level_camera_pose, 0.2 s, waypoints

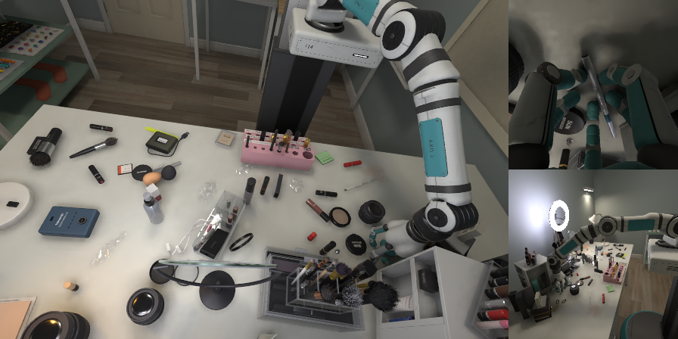R 481 646 218, 0 100 0, -52 0 -85, 35, tips 0 -26 146, 24 -8 146, 15 20 146, -15 21 146, -25 -8 146. Base. Camera 661, 12 80 59, 99 -14 0
R620662305500600500448500415035t500500500i500500500m500500500r500500500l500500500 B500500500

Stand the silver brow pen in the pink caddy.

R620663305500600500449500414022t500508500i492503500m495493500r505493500l508503500 B500501500
